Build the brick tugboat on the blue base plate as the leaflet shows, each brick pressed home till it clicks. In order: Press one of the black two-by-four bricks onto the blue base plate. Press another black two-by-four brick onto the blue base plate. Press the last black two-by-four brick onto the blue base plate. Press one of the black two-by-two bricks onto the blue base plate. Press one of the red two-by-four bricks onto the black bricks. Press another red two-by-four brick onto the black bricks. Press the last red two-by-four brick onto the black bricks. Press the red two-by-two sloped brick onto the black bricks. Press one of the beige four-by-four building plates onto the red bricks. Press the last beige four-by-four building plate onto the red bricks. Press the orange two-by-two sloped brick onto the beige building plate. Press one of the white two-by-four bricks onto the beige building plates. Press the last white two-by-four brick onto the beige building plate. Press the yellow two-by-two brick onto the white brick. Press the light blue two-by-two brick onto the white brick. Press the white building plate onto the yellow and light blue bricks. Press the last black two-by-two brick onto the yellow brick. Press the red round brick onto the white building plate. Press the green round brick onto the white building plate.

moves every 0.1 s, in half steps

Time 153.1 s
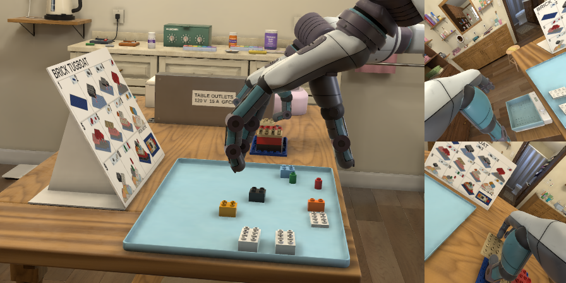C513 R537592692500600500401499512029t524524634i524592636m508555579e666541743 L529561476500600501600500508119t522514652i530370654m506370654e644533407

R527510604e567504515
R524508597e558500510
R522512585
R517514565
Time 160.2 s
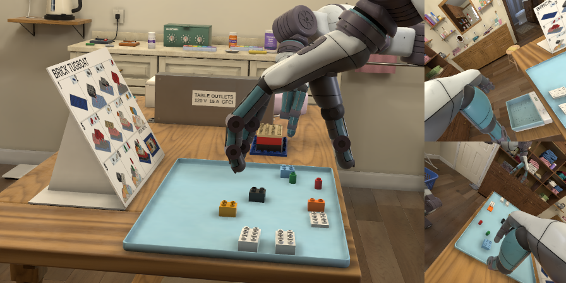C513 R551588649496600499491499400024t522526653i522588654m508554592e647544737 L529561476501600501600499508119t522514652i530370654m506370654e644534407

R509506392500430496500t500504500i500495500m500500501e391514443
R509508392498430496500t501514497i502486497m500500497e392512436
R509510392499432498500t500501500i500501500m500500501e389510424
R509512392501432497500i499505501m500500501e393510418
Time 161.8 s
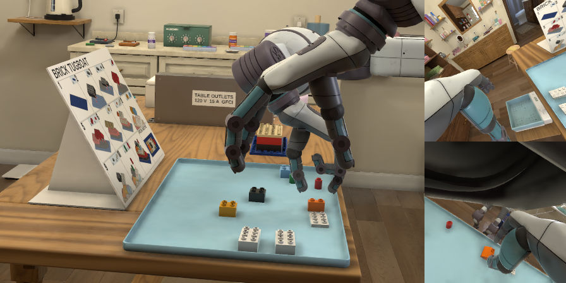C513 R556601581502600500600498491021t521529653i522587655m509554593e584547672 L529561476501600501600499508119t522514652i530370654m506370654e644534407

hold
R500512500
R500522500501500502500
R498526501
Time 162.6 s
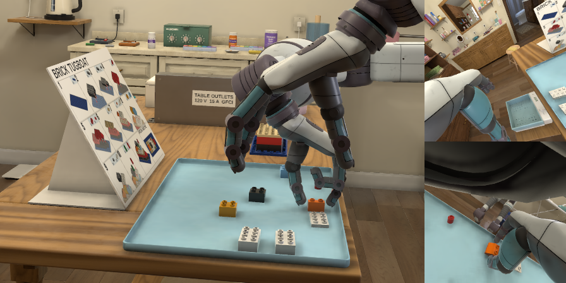C513 R556608581502600500600498491021t521529653i522587655m509554593e584551672 L529561476501600501600499508119t522514652i530370654m506370654e644534407

hold
hold
Rt500504500i501496500
Rt500505500i501495500
Rt500505500i501495500
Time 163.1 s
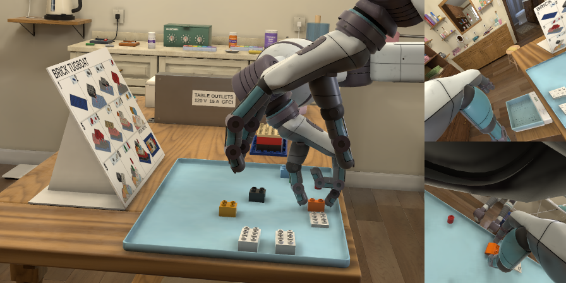C513 R556607581502600500600498491016t522532653i523583655m509554593e584551672 L529561476501600501600499508119t522514652i530370654m506370654e644534407

Rt500504500i500495500
Ri500496499
Rt501512497i502487496m500500497
Rt502522494i504478493m500499496
Rt502525492i503477492m500500496
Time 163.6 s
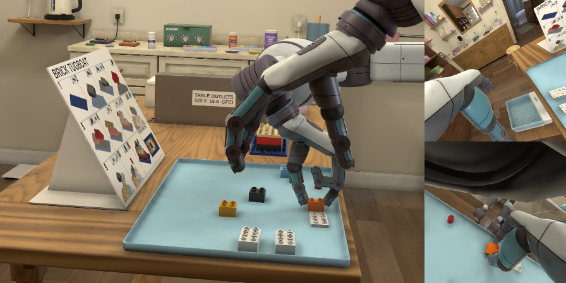C513 R556607581502600500600498491013t522534653i524580654m509554590e584551672 L529561476501600501600499508119t522514652i530370654m506370654e644534407

R500492500t502525492i503476492m500500496
R500480500t503525492m500500496e502484504
R500464504500508500500m500500496e503476512
R499452516500520500500m500500496e512476530
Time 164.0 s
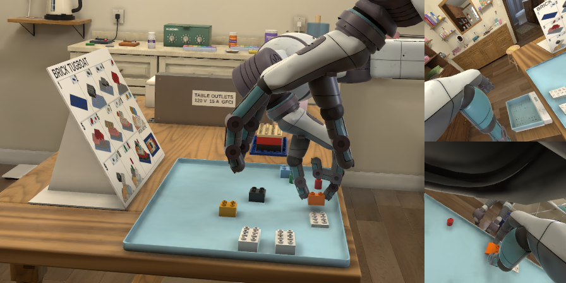C513 R556603581501600500599499489012t521535653i523580654m509554585e585548673 L529561476501600501600499508119t522514652i530370654m506370654e644533407

R496452537500536500500e524480555
R494460563499552498500m500500496e543484586
R491472579497562499500e555492602
R490478587497566499500e567492608
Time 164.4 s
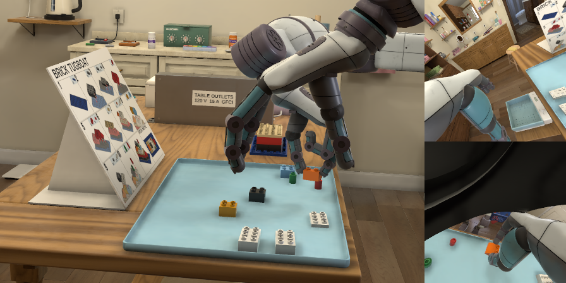C513 R555594593501600500589499455012t521535653i523581654m509554581e593544690 L529561476500600501600499508119t522514652i530370654m506370654e644533407

R489484589499566498500m500501498e574496604
R489484589500566500500e581494601
R491488588498568501500e589494599
R492488590498568501500e592492591
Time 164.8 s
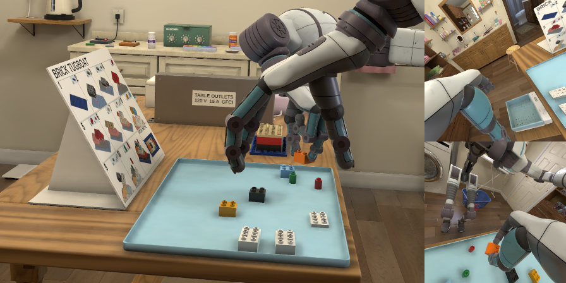C513 R552591612501600499556499417012t521535653i523581654m509555579e610542712 L529561476501600501600499508119t522514652i530370654m506370654e644534407

R490490591497566499500e591492581
R489492589497566499500e592492574
R489494589500566500500e593492566
R491494588500566500500e598490562
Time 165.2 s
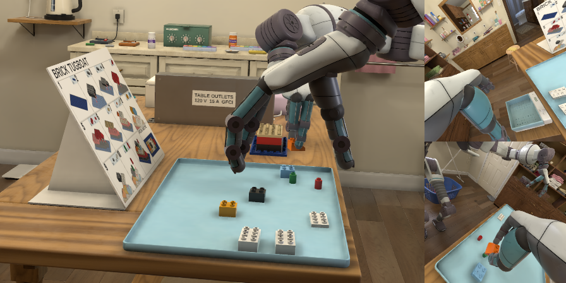C513 R550589632501600499508499400012t521535653i523581654m509555579e630540728 L529561476501600501600499508119t522514652i530370654m506370654e644534407

R491494588499566503500e596486554
R491498588499566503500e593490547
R489498589500566500500e584490538
R489498589500566500500e579488531
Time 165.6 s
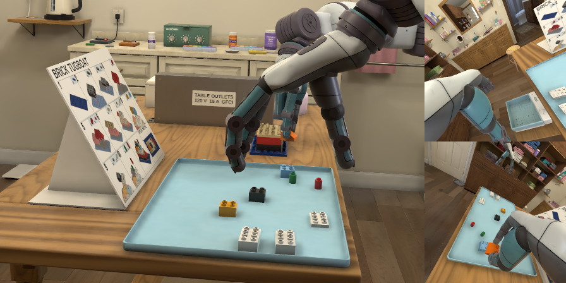C513 R548588651500600498459498409012t521535653i523581654m509555579e650538738 L529561476500600501600499508119t522514652i530370654m506370654e644533407

R489498589501566502500e577490528
R491500588501566502500e573488523
R491500588501566502500
R490502587501566502500
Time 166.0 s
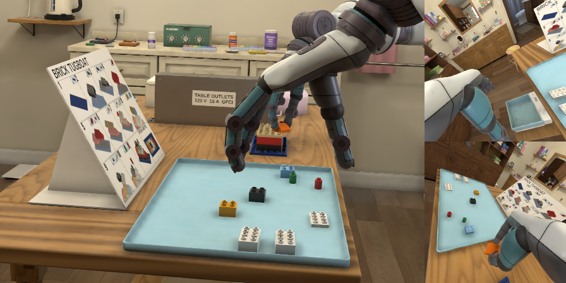C513 R546588671499600498420498440012t521535653i523581654m509555579e666535743 L529561476500600501600499508119t522514652i530370654m506370654e644533407

R488508587502566499500
R488510587503566501500
R489512580503562501500
R493514570503554501500e517496503
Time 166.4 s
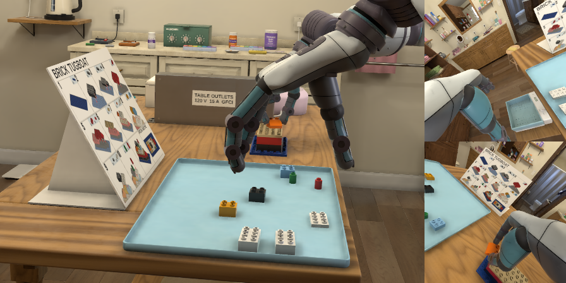C513 R544590689499600498401499485012t521535653i523581654m509555579e674536745 L529561476501600501600499508119t522514652i530370654m506370654e644533407

R494516552503542501500
R494518534503530501500
R497518517504518498500
R498510505504508498500
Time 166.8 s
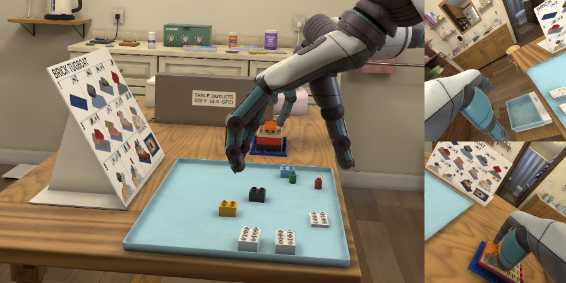C513 R543593698499600499400499510012t521535653i523581654m509555579e675536745 L529561476501600501600499508119t522514652i530370654m506370654e644533407

hold
hold
R500504500503500501500
R498508501503502501500
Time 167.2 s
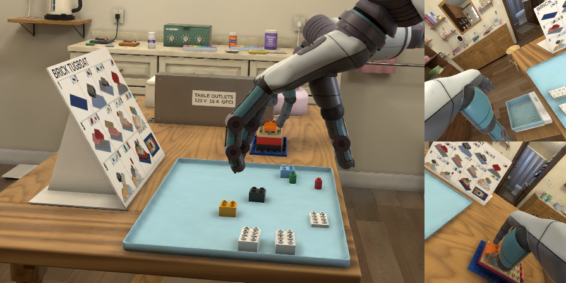C513 R543594698498600500401498511012t521535653i523581654m509555579e674536745 L529561476501600501600499508119t522514652i530370654m506370654e644533407

R498510501
R498508501
hold
R501506502
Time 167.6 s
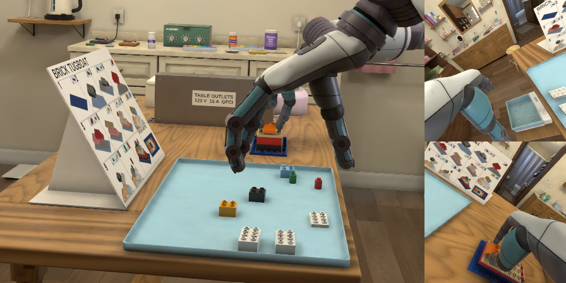C513 R542595698498600501401498512012t521535653i523581654m509555579e674536745 L529561476501600501600499508119t522514652i530370654m506370654e644533407

hold
hold
R501506502501502502500
R503504501
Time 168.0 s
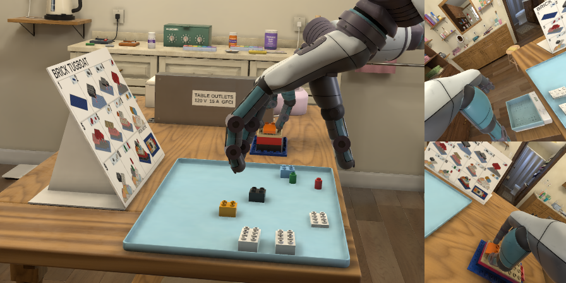C513 R542595698498600501401497512012t521535653i523581654m509555579e674537745 L529561476501600501600499508119t522514652i530370654m506370654e644533407

hold
R500504500
hold
hold
R500508500
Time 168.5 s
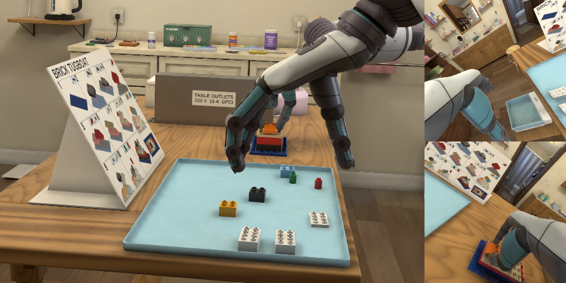C513 R543595698497600501401497512012t521535653i523581654m509555579e674537745 L529561476501600501600499508119t522514652i530370654m506370654e644533407

R500514500
R500518500
R500522500
R498524501498500496500
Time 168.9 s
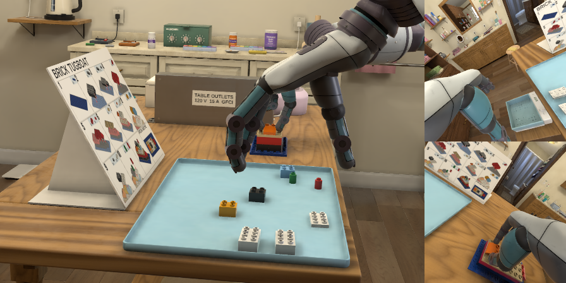C513 R543596698497600502401497512012t521535653i523581654m509555579e674537745 L529561476500600501600499508119t522514652i530370654m506370654e644533407

R498526501499500494500
R500526500
R500526500
hold
hold
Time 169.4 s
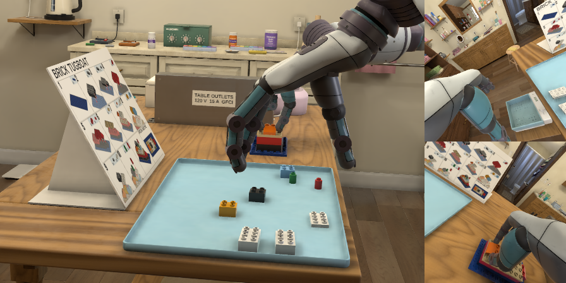C513 R542596698498600501401498513012t521535652i523581654m509555579e673537745 L529561476500600501600500508119t522514652i530370654m506370654e644533407

R500518500498500496500t501512497i502487497
R500510500t500499500i500499500
R500506500i500501500
R500500500
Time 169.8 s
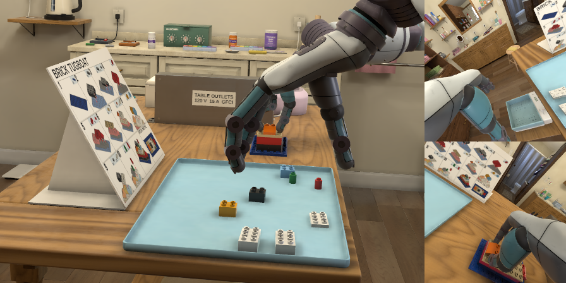C513 R542597698500600501401500513015t521533653i523582655m509555579e673537745 L529561476501600501600499508119t522514652i530370654m506370654e644533407

R502498499t501500500i500501500
R500494500
R500482500t500496500i499504500m500500501e503490501
R500470496500498500500t500490500i499509500m500499507e503484501
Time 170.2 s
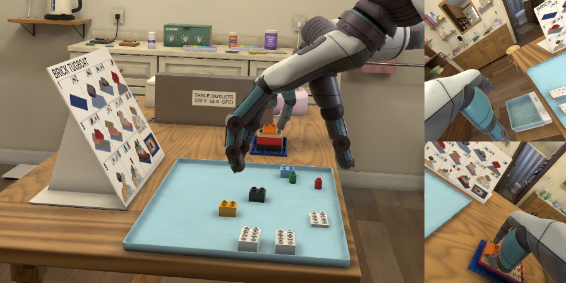C513 R543594698500600501401500512019t521531653i522585655m509555579e673536745 L529561476501600501600499508119t522514652i530370654m506370654e644534407

R498462477500492500500t500487500i499512500m500500507 Le500498500
R494458454500486500500t500488501i499512500m500500507
R490468427500480500500t500489501i499511500m500500507
R489484406500476500500t501492500i500508500m500500506
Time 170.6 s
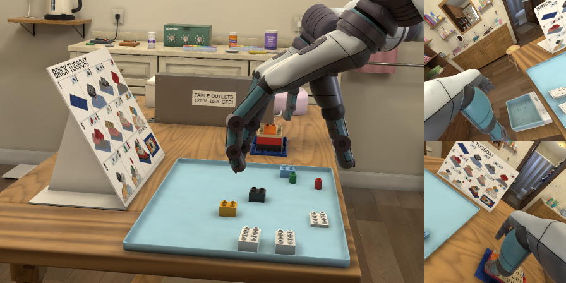C513 R541587686500600501400500500041t521516654i521601655m509554590e669532744 L529561476501600501600499508119t522514652i530370654m506370654e644534407

R485488394500472500500m500500504
R486494391500472500500t500498500m500500502
R486496391500472500500e437490479
R487496393497472499500e435488475
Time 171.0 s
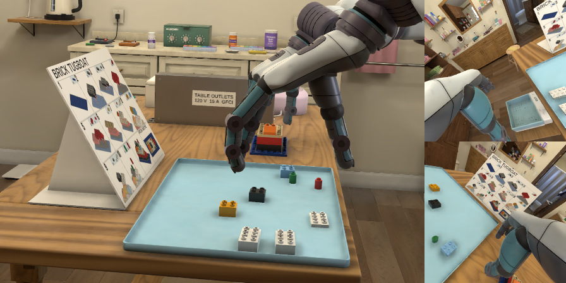C513 R538585662499600501402500479046t521512653i522603655m509554592e656531740 L529561476501600501600499508119t522514652i530370654m506370654e644533407

R487498393498472501500e437490475
R487502393498472501500e433496470
R487500393498472501500e431496466
R487502393499472498500e429494463
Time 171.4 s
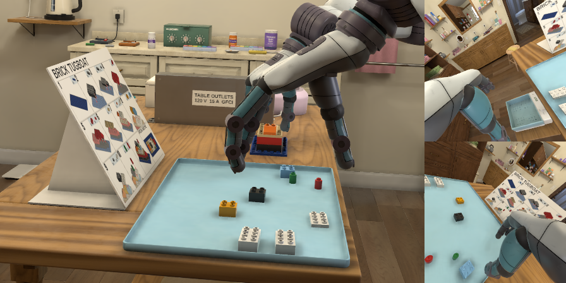C513 R535585639499600501409500459046t521513653i522603655m509554592e641529733 L529561476501600501600499508119t522514652i530370654m506370654e644534408

R487502393500472500500e427496457
R487504393498472501500e428502455
R487506393498472501500e429506452
R484504392498474501500e428498446
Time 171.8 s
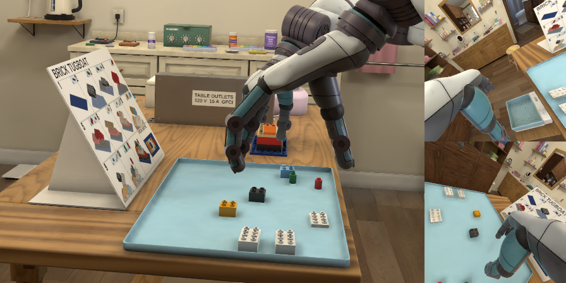C513 R532586615499600501420500441046t521513653i522603655m509554592e625529723 L529561476501600501600499508119t522514652i530370654m506370654e644534407

R485506394498474501500e428504441
R489506392498472501500e432506441
R487506393498472501500e432510435
R487508393498472501500e435510433
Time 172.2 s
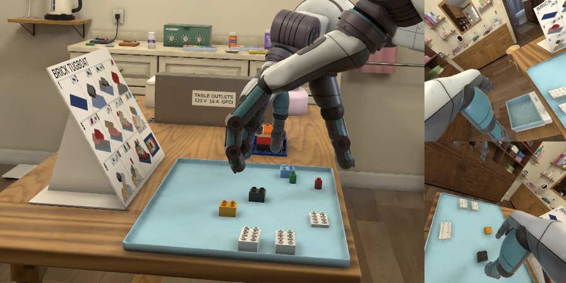C513 R529587591500600500434500425046t521513653i522603655m509554592e609529710 L529561476501600500600499508119t522514652i530370654m506370654e644534407

R487510393498472501500e438512430
R485510394498472501500e436518422
R487512393500474500500e440520420
R488516395500474500500e442524415
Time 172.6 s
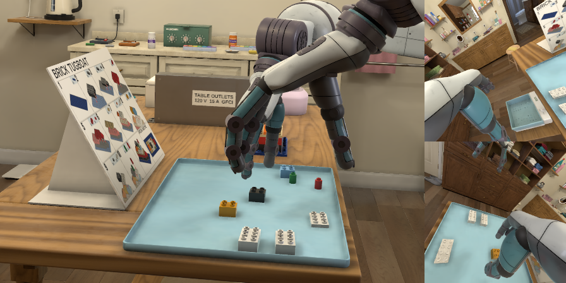C513 R526590568500600500451500413046t521513653i522603655m509554592e595533692 L529561476501600500600499508119t522514652i530370654m506370654e644534407

R487514393498472501500e447524412
R485516394498472501500e454524411
R486518396498474501500e455528404
R488524400498474501500e459534404
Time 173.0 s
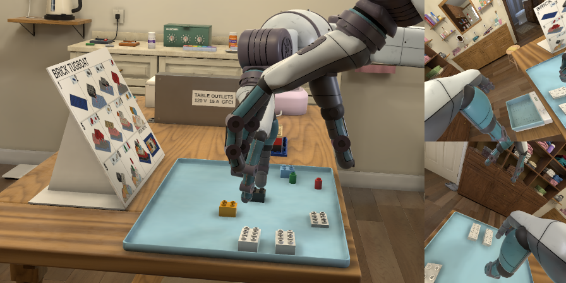C513 R523594545501600500470500405046t521513653i522603655m509554592e584538672 L529561476501600500600499508119t522514652i530370654m506370654e644534407

R488528410499476503500e468532413
R490528427499480503500e478528426
R495526452498486501500
R499524474498490501500
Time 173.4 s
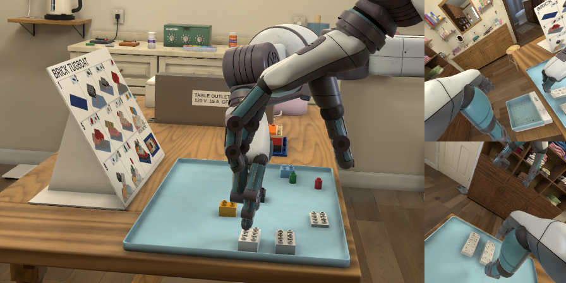C513 R521599531500600499484499401046t521513653i522603655m509554592e579544656 L529561476501600501600499508119t522514652i530370654m506370654e644533407

R500516491
R499506498
hold
hold
R501514502
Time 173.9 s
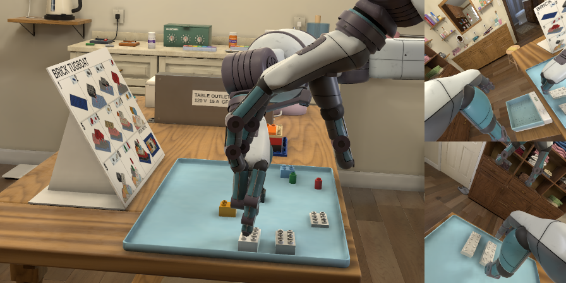C513 R521601530500600499485499401046t521513653i522603655m509554592e579546654 L529561476501600501600499508119t522514652i530370654m506370654e644533407

R503528501501498502500
R503532501
R500524500500500500500
R500518500
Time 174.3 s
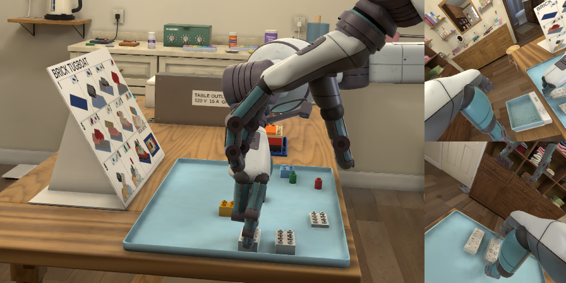C513 R522607530499600499486499401046t521513653i522603655m509554592e579550655 L529561476501600501600499508119t522514652i530370654m506370654e644533407

R500512500e499502498
R500506500e497494499
Re497494499
R500502500
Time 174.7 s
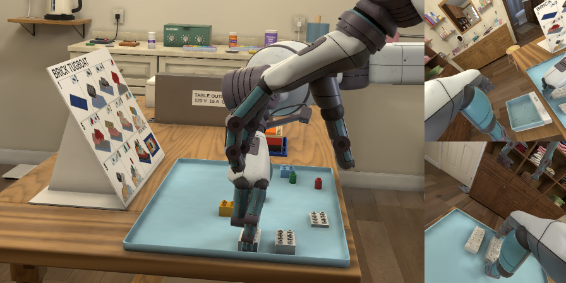C513 R522608530499600499486499401046t521513653i522603655m509554592e579550655 L529561476501600501600499508119t522514652i530370654m506370654e644534407

hold
Rt500502500i500498500
Rt500505500i500495500
hold
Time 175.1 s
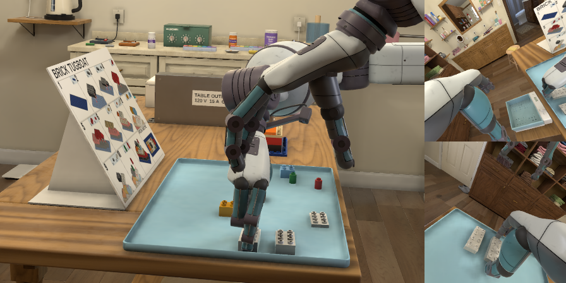C513 R521609530499600499486499401041t521515654i522600655m509554592e579550655 L529561476501600501600499508119t522514652i530370654m506370654e644534407

Rt500504500i500495500
Rt500504500i500495500
hold
Rt501516498i502485498m500500497
Rt502527495i503474495m500499496
R500498500t502530494i504471494m500500496
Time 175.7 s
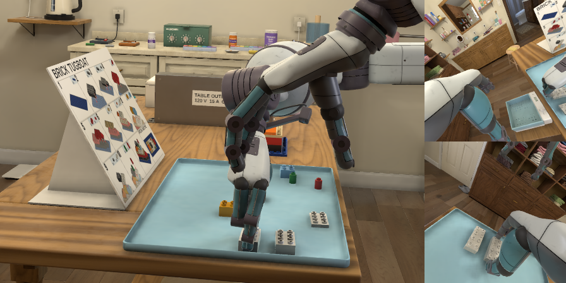C513 R521609530499600499486499401036t521519653i521597655m509554590e579550655 L529561476501600501600499508119t522514652i530370654m506370654e644534407

R500484500t502532493i504468493m500500496
R501468502m500500496
R502452514500506500500m500500496
R504444531500512500500m500500496
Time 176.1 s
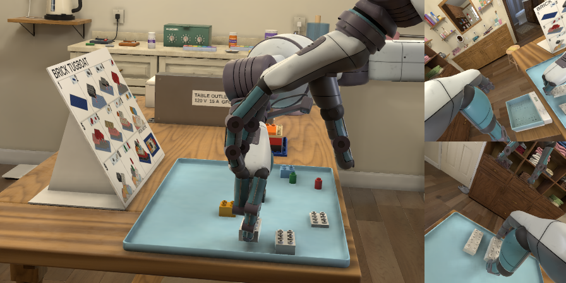C513 R522603531499600499484499401035t521519653i521597654m509554585e579547656 L529561476501600501600499508119t522514652i530370654m506370654e644534407

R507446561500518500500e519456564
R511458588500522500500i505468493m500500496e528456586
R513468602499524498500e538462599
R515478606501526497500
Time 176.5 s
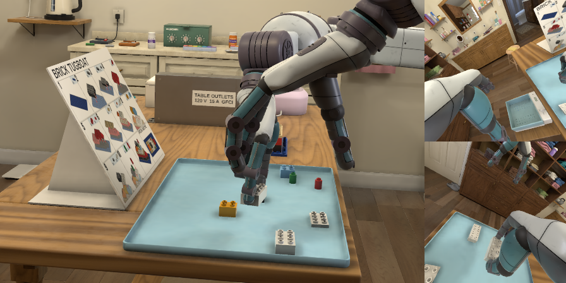C513 R524593549499600499468499405035t521519653i522597655m509554580e585538674 L529561476501600501600499508119t522514652i530370654m506370654e644534407

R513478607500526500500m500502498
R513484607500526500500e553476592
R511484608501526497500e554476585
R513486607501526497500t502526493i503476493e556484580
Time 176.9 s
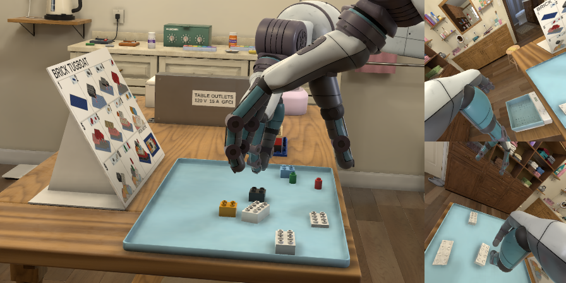C513 R527589572499600499450499413000t523546648i526568649m509556578e596532694 L529561476500600501600499508119t522514652i530370654m506370654e644533407

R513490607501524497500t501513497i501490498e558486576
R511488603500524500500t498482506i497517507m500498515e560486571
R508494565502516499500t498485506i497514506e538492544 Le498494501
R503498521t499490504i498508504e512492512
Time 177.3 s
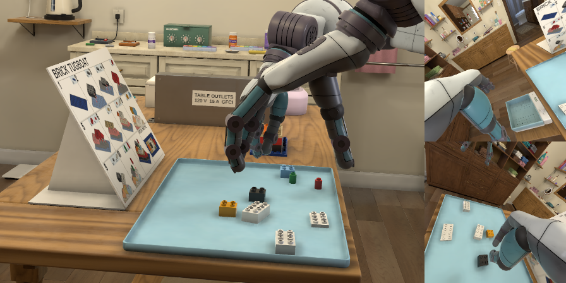C513 R529587592499600499436499423007t521538652i524577654m509554590e608530709 L529561476500600501600500508119t522514652i530370654m506370654e644534407

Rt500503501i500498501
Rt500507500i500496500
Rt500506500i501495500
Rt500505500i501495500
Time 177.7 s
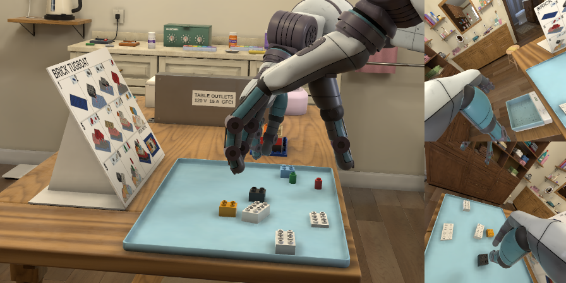C513 R529587592499600500436500423002t521542653i524574655m509554593e608530708 L529561476501600501600499508119t522514652i530370654m506370654e644533407

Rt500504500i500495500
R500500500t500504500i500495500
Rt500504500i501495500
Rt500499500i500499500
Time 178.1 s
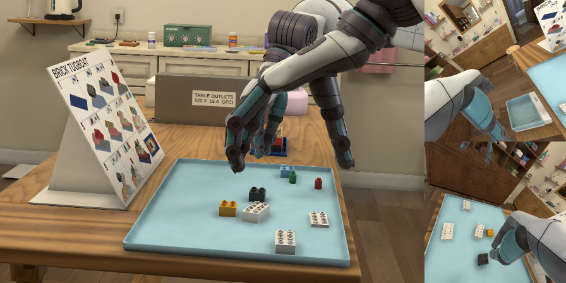C513 R529587592499600500436500423000t521547653i525568655m509554593e608530708 L529561476501600501600499508119t522514652i530370654m506370654e644533407

R499496494500498500500t500494500i499507500
R499488485500496500500t500490500i499511500
R497490470500494500500t500489500i498513500
R495496456500490500500t500489500i499512500
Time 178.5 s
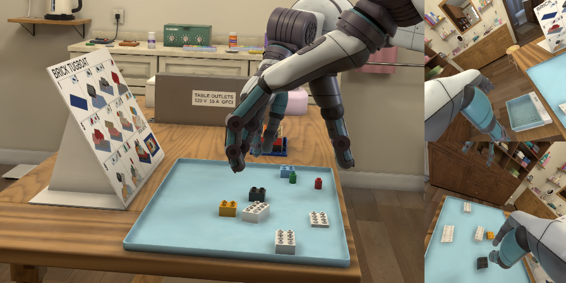C513 R529585589499600500439500421007t521538653i524578655m509554593e606529706 L529561476501600501600499508119t522514652i530370654m506370654e644533407

R493508439500486500500t500489500i498511500e465504459 L500502500
R491518429498484501500t500489500i499511499e458512449
R491532429498484501500t500488500i499511499e461520450
R494546436500484500500t500488500i499511500
